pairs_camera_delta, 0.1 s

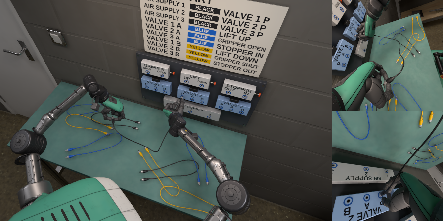R 67 -38 1113, 35 -75 56, -55 33 77, 18, tips 15 30 124, 24 63 125, 6 63 125, -10 41 65, -21 39 59. L -244 46 1065, -26 70 67, -94 -5 -33, 1, tips 18 -35 106, 19 -57 107, 7 -45 63, -10 -43 56, -22 -42 51. Base. Camera 1104, -1 -59 -80

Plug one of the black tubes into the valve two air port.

R: position x=+0 y=+0 z=+0 grip=+1 thumb thumb_x=+0 thumb_y=+0 thumb_z=+0 index index_x=-1 index_y=+0 index_z=+0 middle middle_x=+1 middle_y=+0 middle_z=+0 ring ring_x=+0 ring_y=+0 ring_z=+0 little little_x=+1 little_y=+0 little_z=+1 | L: position x=+0 y=+0 z=+0 grip=-1 thumb thumb_x=+1 thumb_y=-8 thumb_z=-3 index index_x=+1 index_y=+8 index_z=-5 middle middle_x=+0 middle_y=+0 middle_z=+0 ring ring_x=+0 ring_y=+1 ring_z=+0 little little_x=+1 little_y=+0 little_z=+0 | base forward=+0 left=+0 turn_left=+0.0
